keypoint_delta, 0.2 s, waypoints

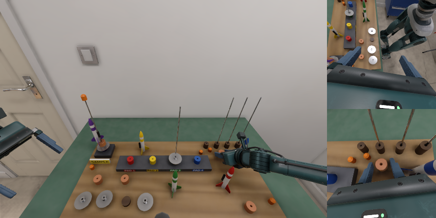R 285 544 403, -19 71 68, 96 0 26, 47. L -324 317 190, 69 70 -19, -26 -1 -97, 110. Base. Head 0 35. Camera 576, 0 57 82, 100 0 0

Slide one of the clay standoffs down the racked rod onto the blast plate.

R500500500516500505484500496 B500500500
